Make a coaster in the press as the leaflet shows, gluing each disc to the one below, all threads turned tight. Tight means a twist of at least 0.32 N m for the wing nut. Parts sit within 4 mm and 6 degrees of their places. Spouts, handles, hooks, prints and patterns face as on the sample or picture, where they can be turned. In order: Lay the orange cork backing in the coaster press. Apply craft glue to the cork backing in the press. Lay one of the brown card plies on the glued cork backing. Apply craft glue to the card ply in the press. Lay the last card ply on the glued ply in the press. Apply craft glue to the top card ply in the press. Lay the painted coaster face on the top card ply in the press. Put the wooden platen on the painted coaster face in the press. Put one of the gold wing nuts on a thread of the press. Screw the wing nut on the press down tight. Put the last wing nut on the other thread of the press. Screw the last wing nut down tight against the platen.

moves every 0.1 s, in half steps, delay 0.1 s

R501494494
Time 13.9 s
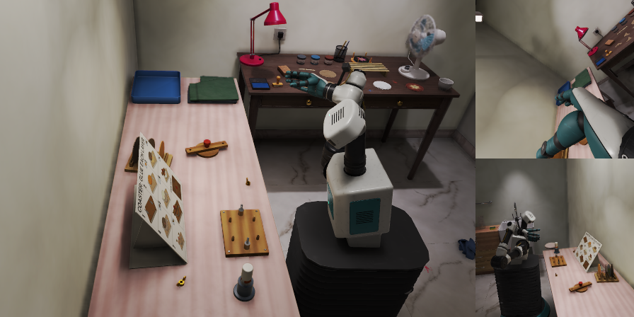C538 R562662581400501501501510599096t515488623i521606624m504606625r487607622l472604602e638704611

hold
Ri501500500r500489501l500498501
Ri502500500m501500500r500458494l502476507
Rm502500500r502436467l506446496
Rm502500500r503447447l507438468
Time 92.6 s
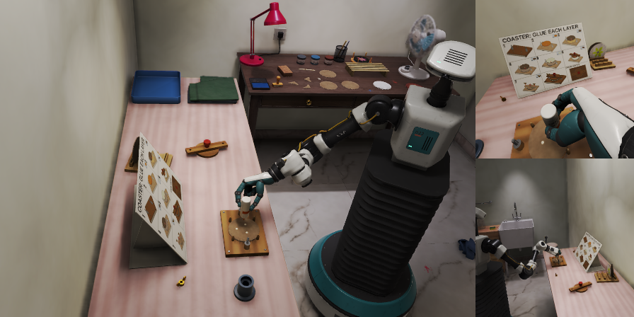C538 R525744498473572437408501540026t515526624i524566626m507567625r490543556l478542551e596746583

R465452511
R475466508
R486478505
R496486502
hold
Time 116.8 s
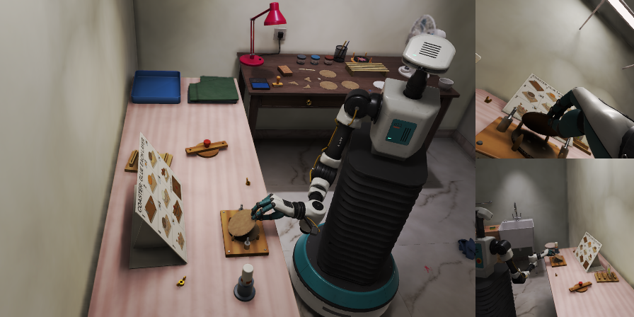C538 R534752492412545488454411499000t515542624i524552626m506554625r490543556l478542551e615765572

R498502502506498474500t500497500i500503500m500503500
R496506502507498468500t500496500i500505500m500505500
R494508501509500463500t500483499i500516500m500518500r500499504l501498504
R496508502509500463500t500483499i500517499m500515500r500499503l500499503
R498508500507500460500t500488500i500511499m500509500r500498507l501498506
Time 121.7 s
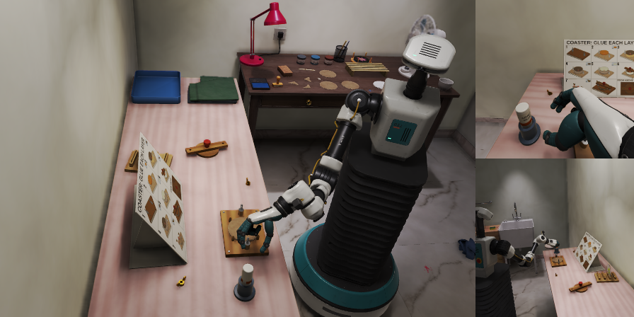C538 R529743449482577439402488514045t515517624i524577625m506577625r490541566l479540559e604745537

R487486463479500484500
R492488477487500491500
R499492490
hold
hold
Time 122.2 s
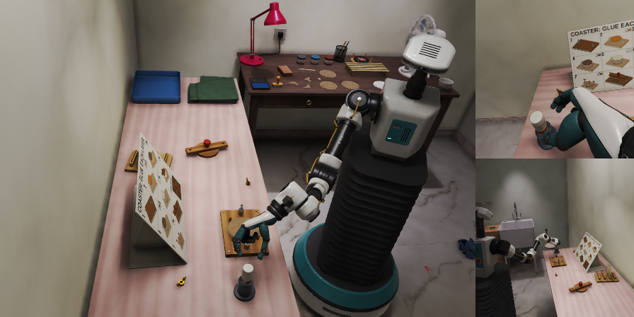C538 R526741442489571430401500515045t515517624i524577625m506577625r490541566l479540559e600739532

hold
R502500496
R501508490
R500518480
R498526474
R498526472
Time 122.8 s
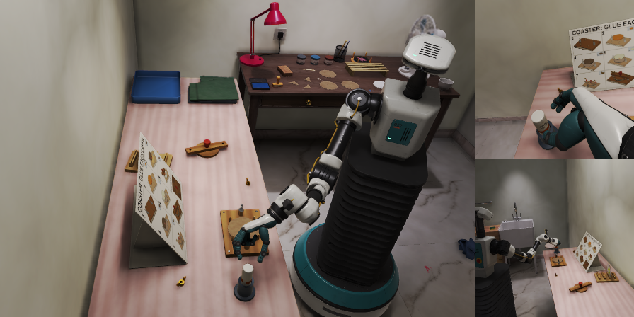C538 R526743440489571430401500515045t515517624i524577625m506577625r490541566l479540559e601738531

R498524474
R500520476
R500520478t500506500i500495500m500496500
R499514484
R501508490i500495500m500496500
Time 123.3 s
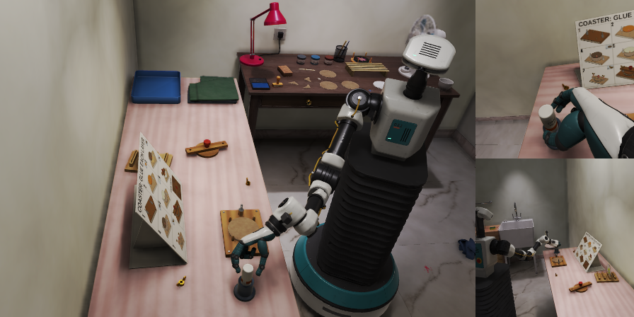C538 R525750433489571430401500515044t515517624i524576625m506577625r490541566l479540559e601734527

R502502496t500504500i500495500m500496500
Rt500503500i500495500m500496500
Rt500503500i500495500m500496500
Rt500503500i500494500m500496500
Rt500504500i500499500m500496501
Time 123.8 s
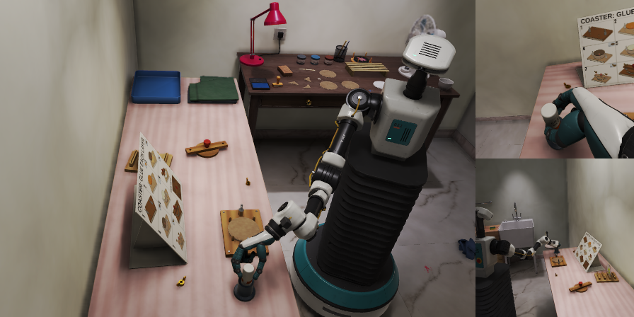C538 R525752431489571430401500515030t515524624i524569626m506570625r490541566l479540559e601732526

Rt500499500m500496500
Rt500503499i500497499m500500499
R502492502t501508498i499493498m500498498r500500498l500500499
R502486502t501513497i499492498m500497498r500500497l500500497
R502470502m500496499
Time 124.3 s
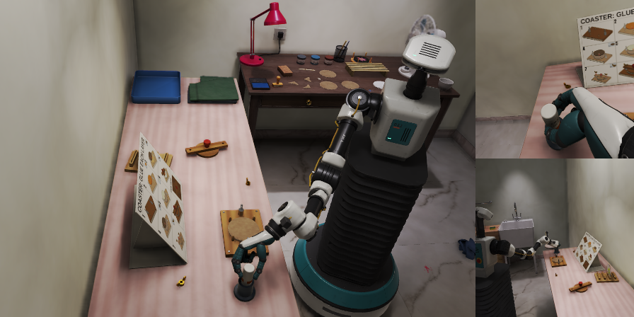C538 R525752431489571430401500515028t515525624i524567625m506568625r490541566l479540559e601732526

R502454502m500496499r500500497
R502442504r500500497l501501498
R501436506l501501498
R496436522500504500500t502512497m500495498r500500497l501501498
R492442545500508502500l500500498
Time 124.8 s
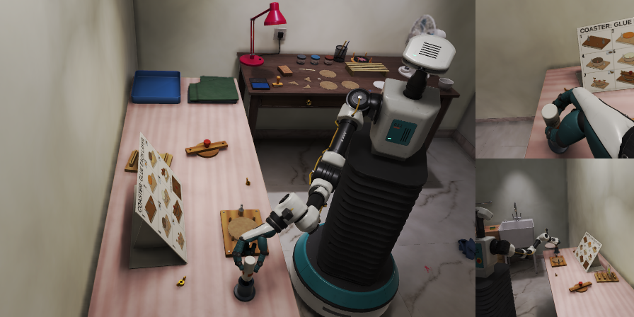C538 R525742432489571430401500515026t515526624i524566625m506568625r490541561l479540555e601730525

R486460571500510504500r500501497l500500498
R484476591500512504500i499493498m500495499l500500498
R485494603500514502500
R491506608500516502500r500501498l500501498
R495516610500514502500
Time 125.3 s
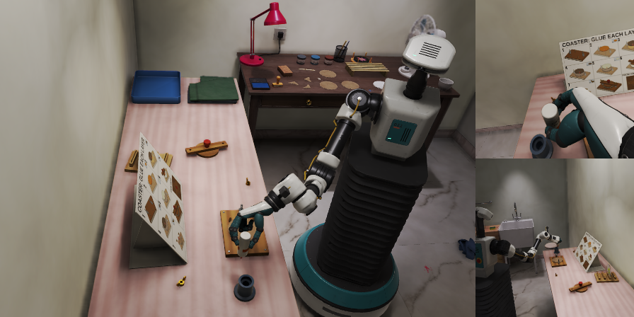C538 R521734449482570431403498524026t515526624i524566625m506568625r490541558l479541552e597738534

R499520608500514500500
R503518607502512498500
R511516607502512498500
R521510604500512498500
R532506599500510496500
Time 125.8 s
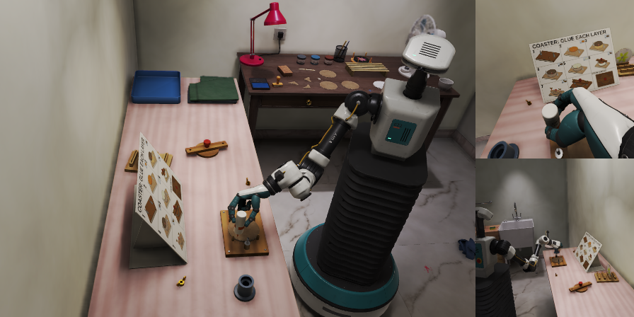C538 R520739475474570434406498534026t515526624i524566625m506568625r490542556l478542551e592750555

R533502579500508496500
R525500554500506496500
R516498529
hold
hold
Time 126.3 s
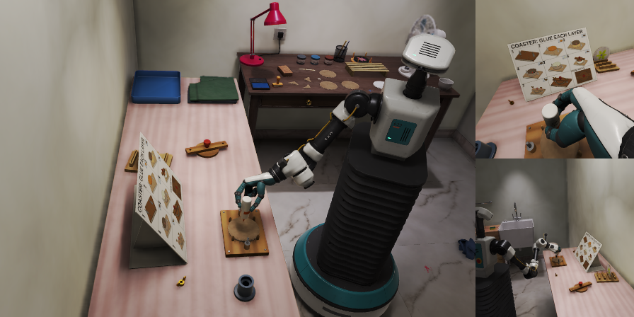C538 R525740492471571435409500540026t515526624i524566625m506568625r490542556l478542551e589754572

hold
R504496502
R504496502
R502498502
R498502504
R493510509502500498500
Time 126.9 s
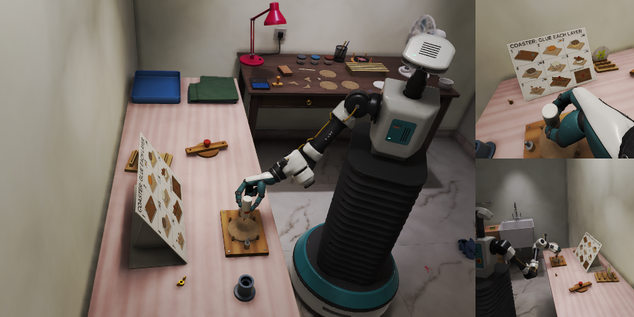C538 R525740492472571436409500540026t515526624i524566625m506568625r490542556l478542551e589754573

R488520517506500499500
R484528521506500499500
R486530519506500499500
R491526513504500498500
R499518508
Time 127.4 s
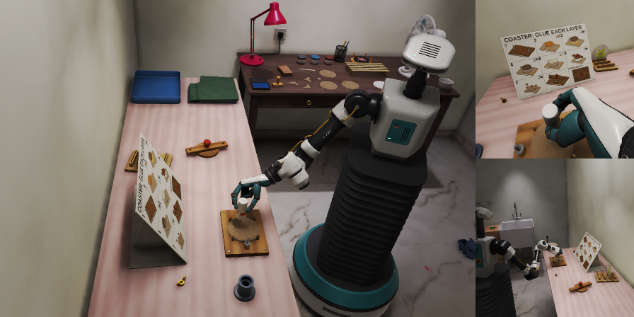C538 R522746496473574438408500540026t515526624i524566625m506568625r490542556l478542551e586753579

R502512502
hold
R502498498
R503486488
R504480476
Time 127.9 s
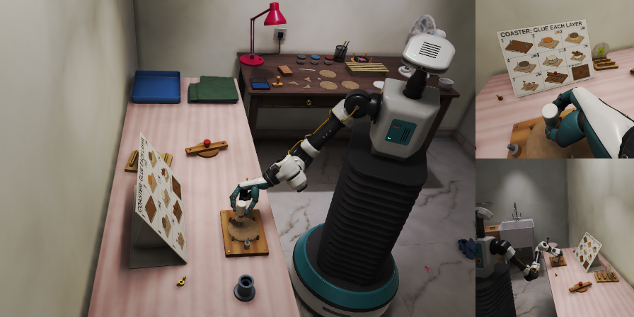C538 R521750496473575439408500540026t515526624i524566625m506568625r490542556l478542551e586753580

R508482458
R508492451
R508504458
R506510476
R505508492
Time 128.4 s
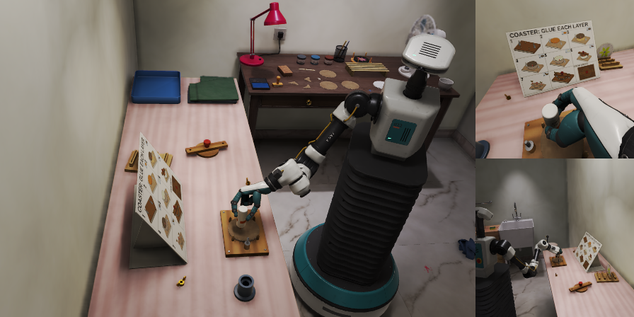C538 R522748487473575439408500540026t515526624i524566625m506568625r490542556l478542551e592754567

R504498500
R511488507
R523480516
R538482525
R543492532
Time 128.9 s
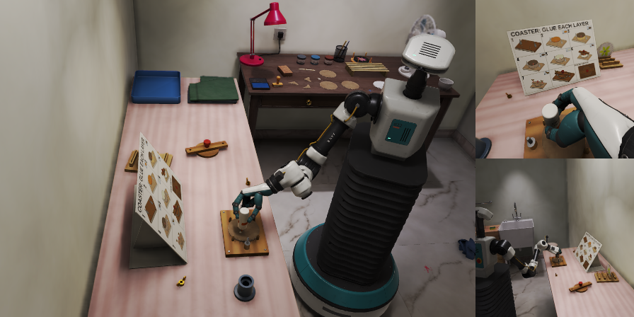C538 R524748487473575439409500540026t515526624i524566625m506568625r490542556l478542551e593755567

R536506525
R523512516
hold
R504498502
R498482502
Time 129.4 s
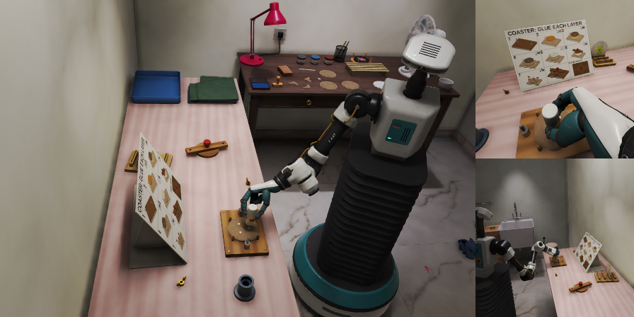C538 R531750492473575439409500540026t515526624i524566625m506568625r490542556l478542551e596758573

R489466507
R468448519
R451442528
R445444531
R451454530
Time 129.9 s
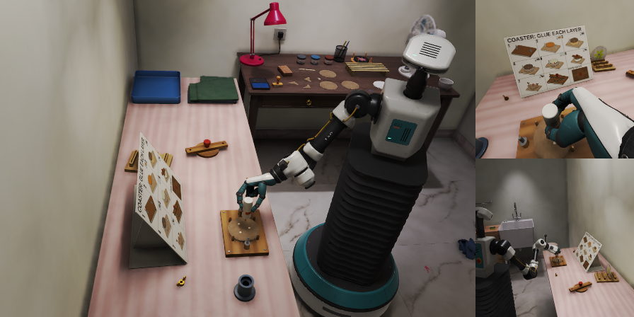C538 R525742495473575439408500540026t515526624i524566625m506568625r490542556l478542551e587753575

R466466521
R481476514i499494499m499494498r499501500
R494486505
hold
hold
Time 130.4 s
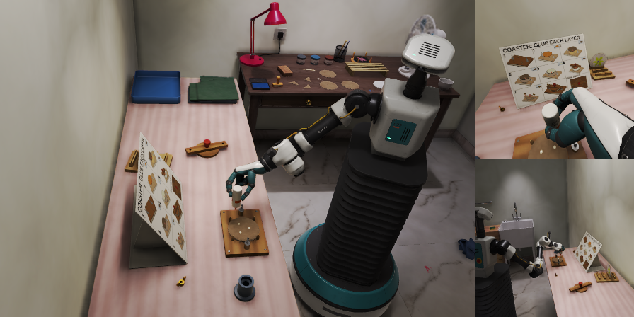C538 R517735499473575439408500540026t515526624i524567626m506568625r490543556l478542551e576745582

hold
R501498490
R502500474498496500500
R503502444494492501500
R503504418492488501500
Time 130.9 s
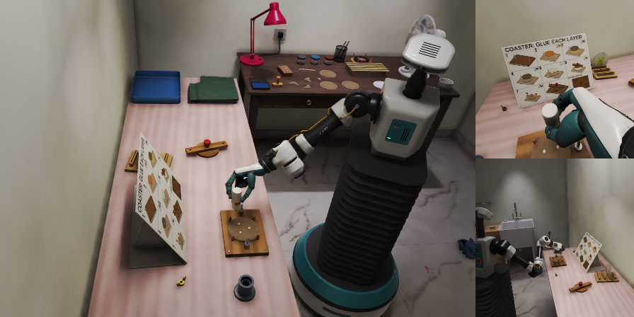C538 R517735496474574438408500539026t515526624i523567626m505568625r490543556l478542551e577746579

R505508398492486501500
R507508390494486503500
R513508391496486504500
R518506389496486504500
R521506391498486502500
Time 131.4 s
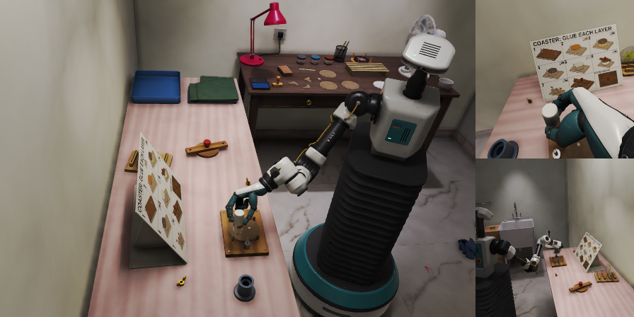C538 R519738471481571432404501528026t515526624i523567626m505568625r490543556l478542551e589748556

R525506392500486502500
R529506398500488502500
R530504406500488502500
R526502430500490502500
R518498457t500511497i500493498
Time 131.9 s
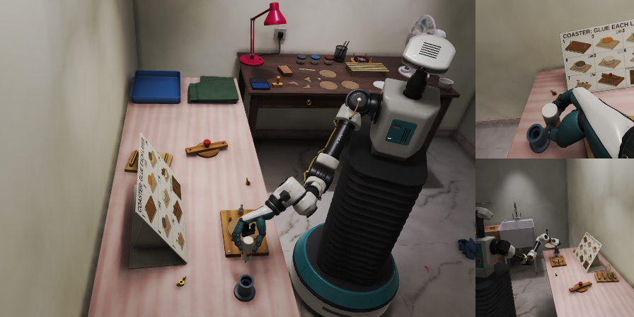C538 R525741446488571430402500517026t515526624i523567626m505567625r490543556l478542551e598741536

R510498483500498500500
R504496494
hold
hold
hold
R501494494
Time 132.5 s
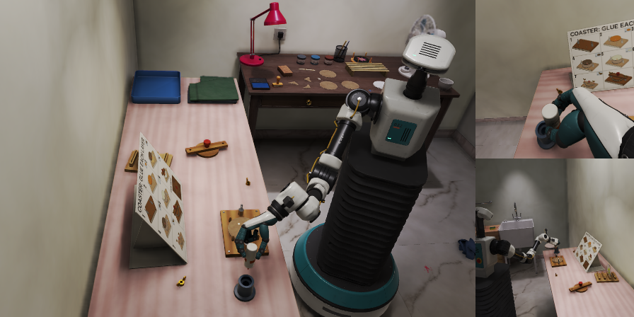C538 R527741442489571430401500516026t514526624i524566625m505567625r490543556l478542551e600739532

R499494484502500500500
R496494472504500500500
R495494463506500499500
R493496459506500499500
R495498461506500501500
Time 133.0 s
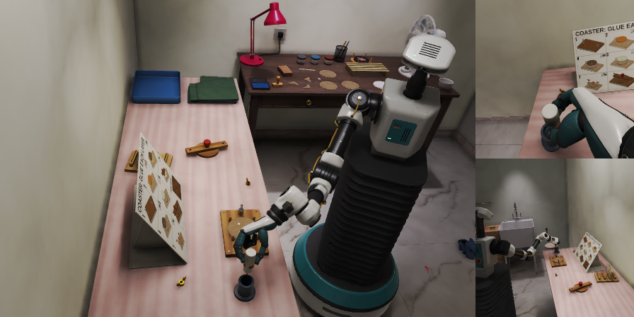C538 R525741436489573432401500516026t514526624i524566625m505567625r490543556l478542551e600734528

R496512476504500500500
R499522488502500500500t502512498m501494498
R502532498
R504532500
R504528502
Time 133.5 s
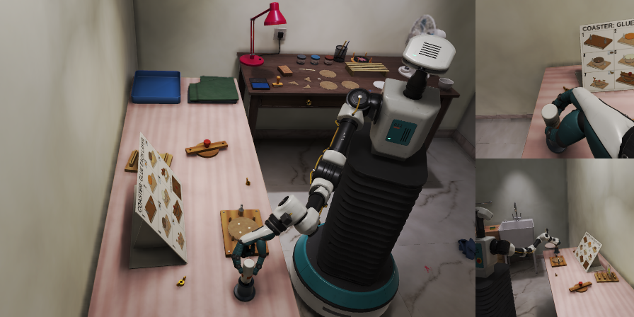C538 R524747431490575434401500516026t515525624i524566625m507567625r490543556l478542551e601727523

R502518502
R502510502
R502504502t501509498i499495499m499496498
R502500502t500503500i500498500m500499500
Rt500499500i500501500m500501500
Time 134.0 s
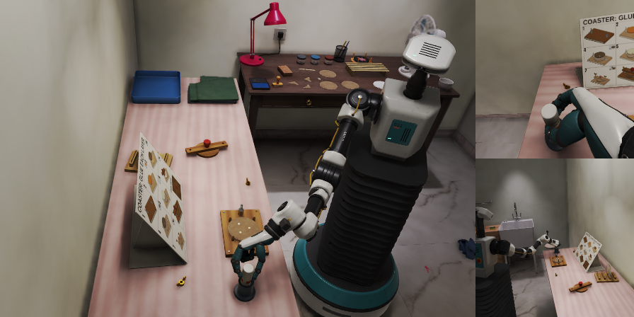C538 R524751431490575434401500516026t515525624i524566625m506567624r490543556l478542551e601729524

Rt500497500i500503500m501503500
Rt500495500i500505500m500505500
Rt500492500i500511500m500509501r500499502l500499504
Rt500494500i499508500m500507501r500498506l500499503
Rt500497500r500499504l501498506
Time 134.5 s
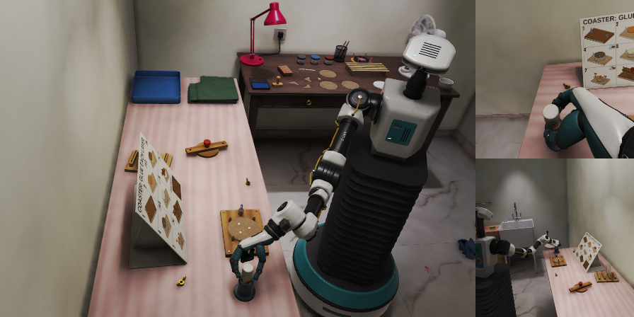C538 R524752431489575434401500516041t515518625i525574626m507574625r490542557l478541552e601729524

Rm500501500l501499503
Rr500500502
Rl500500502
Rr500500502
Rr500500502
Rr500500502l500500502
Rr500500502
Rl501500501
R504492504r500499501
R505486510r500499501
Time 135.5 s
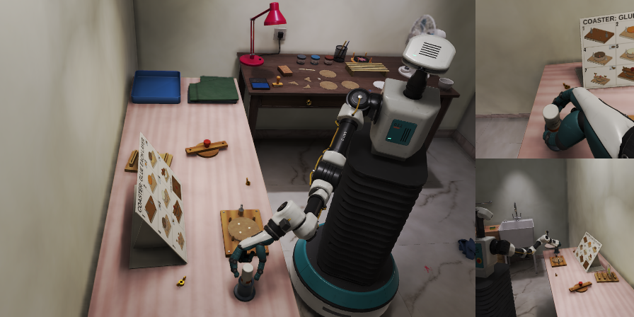C538 R524752431489575434401500516045t515517625i524577626m507577626r490541565l478539559e601729524

R506474521
R507462535
R504452552500498500500t500513500i500488500m500488500
R496450568498496500500
R487454583494494499500t500512500i500487500m500487500
